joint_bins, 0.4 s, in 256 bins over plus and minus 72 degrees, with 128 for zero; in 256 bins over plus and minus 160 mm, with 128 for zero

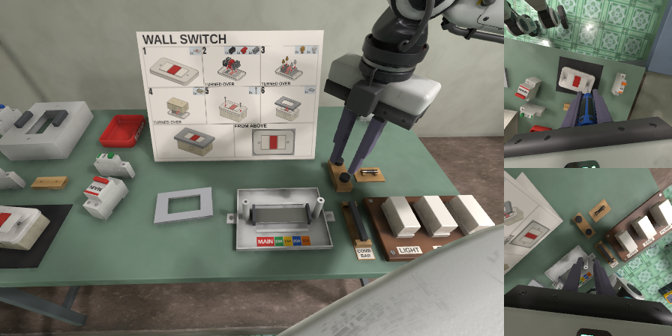R joints 119 74 -103 126 -75 97 123, 340 -311 147, 0 0 -100, -95 -33 0, 26. L joints 111 40 -111 62 -72 91 16, 573 348 150, 0 0 -100, 6 100 0, 25. Torso joints 339. Base. Head -25 48. Camera 141 -33 456, 61 -28 -74, -42 -91 0

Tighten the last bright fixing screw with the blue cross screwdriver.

128 128 128 128 128 128 128 52 127 129 131 128 126 129 45 0 128 128 128 128 128 128
